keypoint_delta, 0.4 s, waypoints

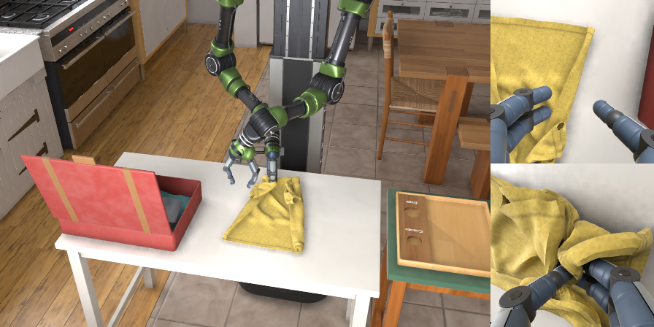R 88 1197 1645, 0 88 -47, 0 47 88, 0, tips 0 -4 145, 12 3 146, -12 4 148. L -30 1065 1468, -4 98 -17, -97 0 24, 44, tips 0 31 146, 12 -30 147, -12 -30 146. Base. Camera 1232, -1 56 83, 100 1 0

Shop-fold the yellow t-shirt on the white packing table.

R513499524500501499500501499t500531479i500476486m500472484 L500500500t500500500i500500500m500500500 B520495499
